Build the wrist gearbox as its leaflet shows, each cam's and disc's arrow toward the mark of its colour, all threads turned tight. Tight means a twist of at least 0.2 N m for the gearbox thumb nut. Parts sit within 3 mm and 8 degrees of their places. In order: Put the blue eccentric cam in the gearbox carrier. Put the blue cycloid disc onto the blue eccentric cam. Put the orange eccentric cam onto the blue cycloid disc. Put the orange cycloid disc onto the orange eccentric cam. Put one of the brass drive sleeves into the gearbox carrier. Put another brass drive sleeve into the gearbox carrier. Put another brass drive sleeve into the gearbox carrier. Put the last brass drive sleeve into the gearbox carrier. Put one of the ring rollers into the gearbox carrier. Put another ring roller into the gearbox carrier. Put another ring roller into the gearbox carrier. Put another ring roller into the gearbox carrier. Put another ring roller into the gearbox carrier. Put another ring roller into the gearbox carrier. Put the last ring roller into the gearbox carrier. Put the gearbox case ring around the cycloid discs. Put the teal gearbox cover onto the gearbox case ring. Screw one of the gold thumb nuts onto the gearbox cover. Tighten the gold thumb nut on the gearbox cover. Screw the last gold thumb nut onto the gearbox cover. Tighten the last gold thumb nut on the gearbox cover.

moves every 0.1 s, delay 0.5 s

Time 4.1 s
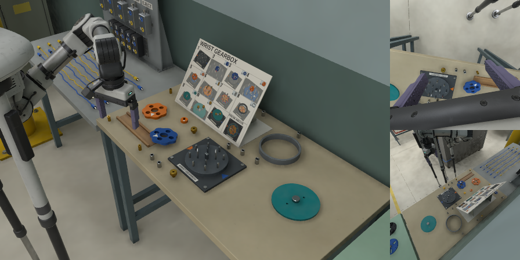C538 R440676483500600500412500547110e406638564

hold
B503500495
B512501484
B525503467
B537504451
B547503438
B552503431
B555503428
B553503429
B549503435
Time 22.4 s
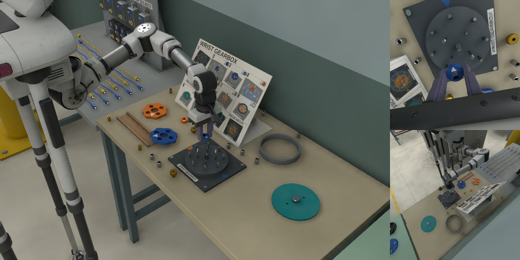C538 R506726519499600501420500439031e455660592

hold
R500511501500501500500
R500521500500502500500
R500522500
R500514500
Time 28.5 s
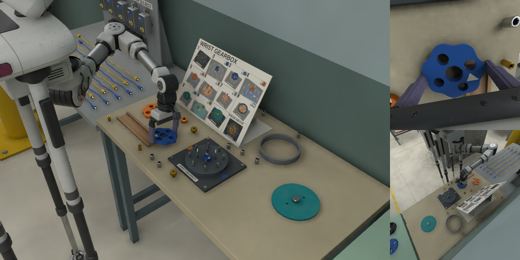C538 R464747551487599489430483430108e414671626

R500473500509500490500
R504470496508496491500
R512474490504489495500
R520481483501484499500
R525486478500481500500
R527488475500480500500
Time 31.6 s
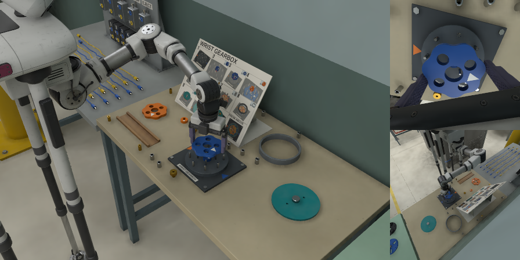C538 R507729514500600500590500456108e456658588

R499517500
R500511500
R500507500
R500506500
hold
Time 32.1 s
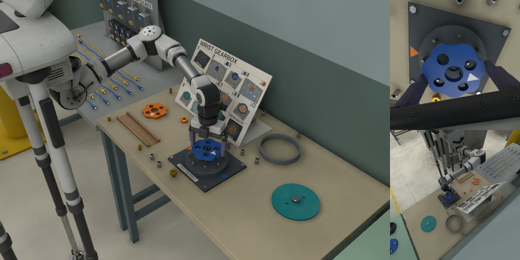C538 R507735514500600500590500456108e457661588

hold
hold
R500504500
R500508500
hold
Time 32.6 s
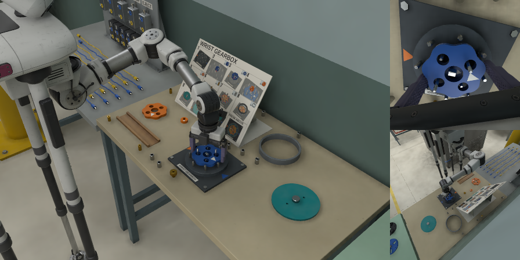C538 R507741514500600500590500456108e458663588

hold
hold
R500500499500500500510
hold
R500497500
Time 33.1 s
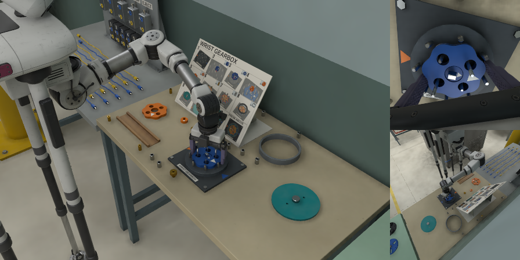C538 R507743514500600500590500456108e458664588

R500491500
R499480500
R499470500
R497467509500498500500
R492472524500495500500
R486483540500492501460
R483494549500491501460
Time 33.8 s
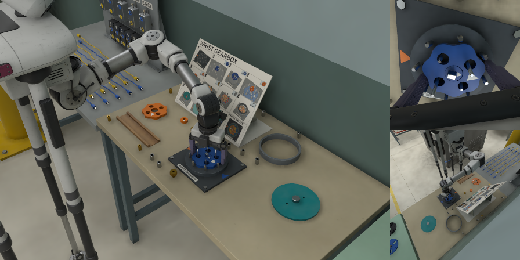C538 R507741514500600500590500456110e458662588

R482502553500490500460
R482506554500490500460e462500537
R481508554500490500460e462503534
R481510553500491501466
R481512553501491501500
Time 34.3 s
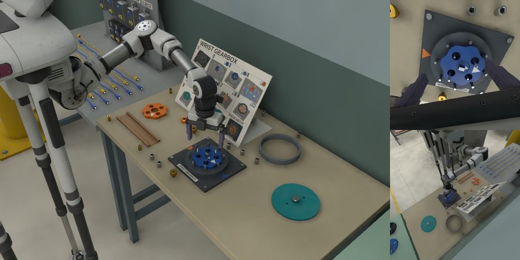C538 R503728525500600500593500463110e447655598

R482512553501491500500
R482512553500490500500
R482512553500490500500
R484514547500492500500
R488516535500494500500
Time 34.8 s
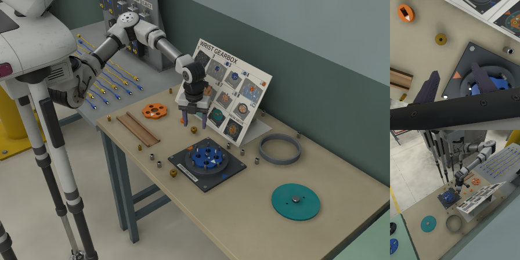C538 R494731552500600500598500479047e427656615

R492514521
R497508509
hold
hold
hold
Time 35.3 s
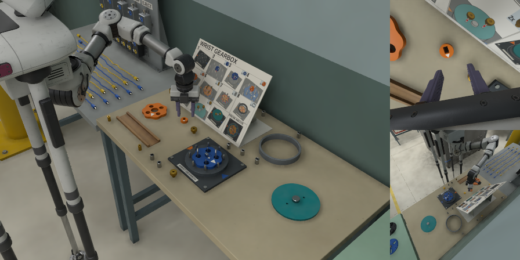C538 R484739579500600500600500496046e409658624

R501510501
R501520502
R501523501
R501517500
R501509500
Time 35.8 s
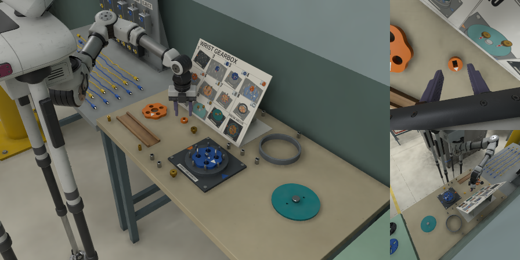C538 R483741581500600500600500496046e407659625

R500503500
hold
R500500500501500500460
R500500500501500500460
R500500500500500500460
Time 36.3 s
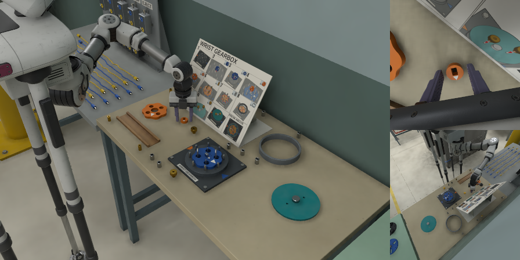C538 R484749581500600500600500496046e409663625

hold
R500500500500500500468
R500500500
hold
hold
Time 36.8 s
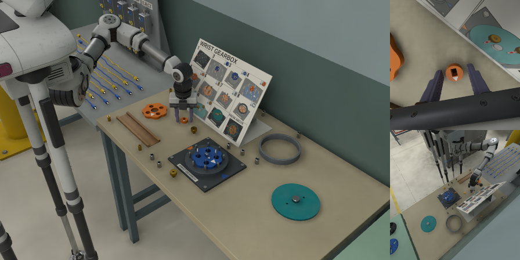C538 R484749581500600501600500496032e409663625

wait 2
R500494500
R500486500
R500476500
R500471498500501500500
R503473488500507501500
R507480477500513501500
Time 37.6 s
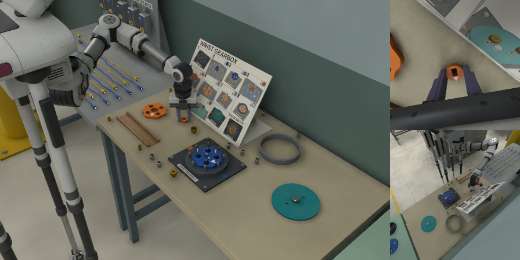C538 R484749581500600501600500496030e409662625

R511487468500518500500e523501492
R512490465500519500500
R512492463499520500500
R513492462499520500500
R513492461500520500500
